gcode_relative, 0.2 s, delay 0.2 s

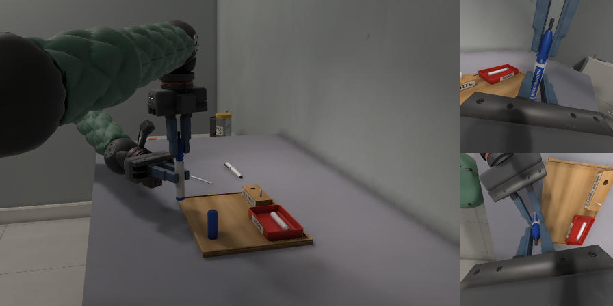R 803 -46 172, 1 -1 -100, 95 31 1, 16. L 801 -43 111, 49 -87 0, -87 -49 0, 18. Camera 645 -961 411, 27 93 -26, 96 -28 1

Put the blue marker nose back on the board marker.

T1 G91 G1 X-0.5 Y0.6 Z-2.4 A-0.4 B0.4 C18.6 S0.0
T2 G91 G1 X0.0 Y-0.1 Z0.0 A0.0 B0.0 C0.0 S0.0
